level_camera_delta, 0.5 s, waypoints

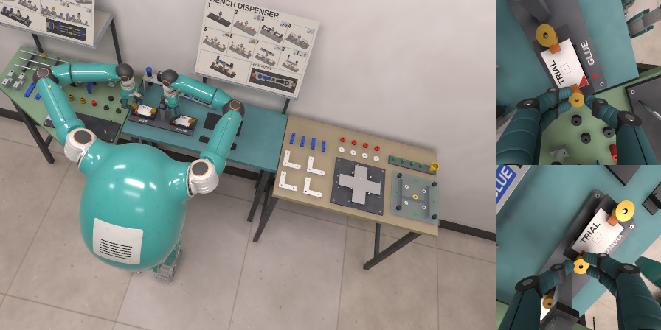R -135 1601 1126, 3 100 -5, 45 -6 -89, 14, tips 0 -14 144, 12 14 144, -12 18 146. L -317 1600 1156, 4 100 4, -62 6 -78, 17, tips 0 17 145, 12 -16 146, -12 -18 146. Base. Camera 2462, 12 87 48, 99 -13 0

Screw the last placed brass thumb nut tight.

R503500499501627499486t500507498i500497500m500493498 L502500499500409500506t500502500i500497500m500497500 B500500500
